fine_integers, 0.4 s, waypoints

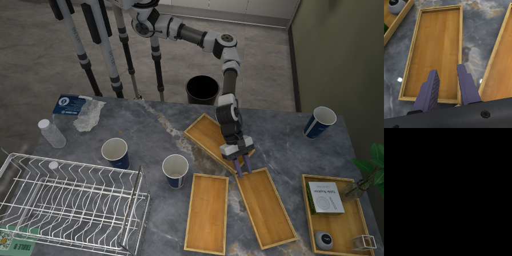R 935 -261 858, 67 -32 -67, -44 -90 -1, 27. Base. Camera 978 -682 1704, -30 45 -84, 80 60 4
93539,-26109,85829,26472,-6106,11853,2748,0,0,0

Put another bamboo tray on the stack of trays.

101631,-34232,87350,24964,-8439,11659,2748,-7,-3,1
